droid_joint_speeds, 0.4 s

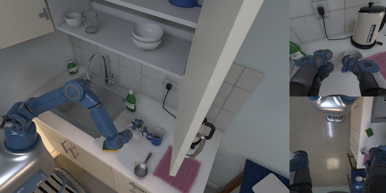R joints -58 23 -6 61 -10 111 -40, 304 60 594, 0 0 -100, 0 100 0, 115, tips 0 -72 116, 15 70 117, -15 70 117. L joints 42 44 20 96 60 -76 42, 478 586 204, 9 91 -39, 99 -12 -5, 16, tips 0 20 116, 15 -19 117, -15 -19 117. Torso joints 324. Camera 806 100 1112, -38 56 -74, 79 60 5

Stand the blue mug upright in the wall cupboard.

[0.00, 0.00, 0.00, 0.00, 0.00, 0.00, 0.00, 0.00, 0.000, 0.000, 0.000, 0.000, 0.000, 0.000, 0.000, 0.000, 0.000, -0.21, 0.86, -0.09, -1.05, 0.26, -0.35, 0.10, 0.85, 0.000, 0.000, 0.000, 0.000, 0.000, 0.000, 0.000, 0.000, 0.000, 0.000]
